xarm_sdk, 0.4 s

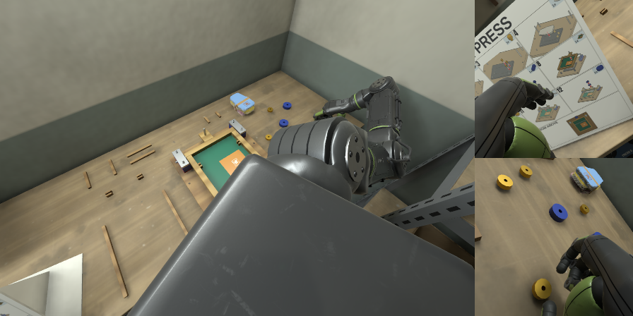R 23 -697 830, 0 0 -100, 98 17 0, 23, tips 16 21 107, 16 73 107, 6 43 74, -10 40 66, -22 39 60. L 329 356 970, 0 -1 -100, -91 42 0, 96, tips 15 12 123, 21 -106 124, 4 -106 125, -13 -107 122, -28 -104 102. Base. Head -57 57. Camera 55 -60 1383, 29 -45 -84, -84 -54 0
right.set_servo_cartesian([23.0, -697.0, 829.7, 179.9, -0.2, 100.1])
right.set_gripper_position(201)
right.move_thumb(16.2, 20.7, 106.7)
right.move_index(16.5, 73.4, 107.4)
right.move_middle(6.4, 43.4, 73.8)
right.move_ring(-9.8, 40.1, 65.7)
right.move_little(-21.6, 39.3, 59.5)
left.set_servo_cartesian([329.1, 356.3, 969.9, 179.9, -0.4, -114.8])
left.set_gripper_position(850)
left.move_thumb(15.0, 12.0, 123.1)
left.move_index(21.1, -105.7, 124.2)
left.move_middle(4.0, -106.2, 125.3)
left.move_ring(-12.6, -106.9, 121.5)
left.move_little(-28.2, -104.4, 102.2)
base.move(0.0, 0.0, 0.0)
head.move(-57.2, 57.4)

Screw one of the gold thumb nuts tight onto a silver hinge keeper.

right.set_servo_cartesian([24.0, -697.8, 828.6, 180.3, -0.1, 100.1])
right.set_gripper_position(203)
right.move_thumb(16.2, 20.6, 106.7)
right.move_index(16.6, 73.0, 107.5)
right.move_middle(6.4, 43.5, 73.3)
right.move_ring(-9.8, 40.1, 65.2)
right.move_little(-21.4, 39.4, 59.6)
left.set_servo_cartesian([329.4, 356.5, 969.7, 179.9, -0.4, -114.8])
head.move(-57.2, 57.3)
